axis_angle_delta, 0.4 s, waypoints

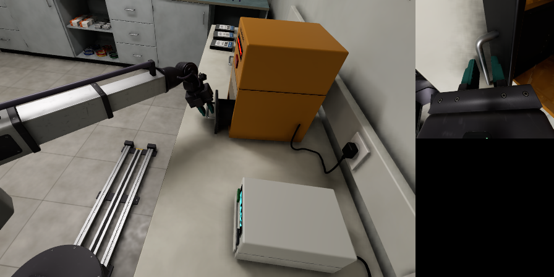R 608 -582 901, 5 -47 -88, 9 -88 47, 26. Camera -90 -631 1441, 70 4 -71, 12 -99 7

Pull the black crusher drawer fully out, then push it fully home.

position: 0.1 -0.1 -0.5; rotation: 1.00 0.08 0.00 3.4
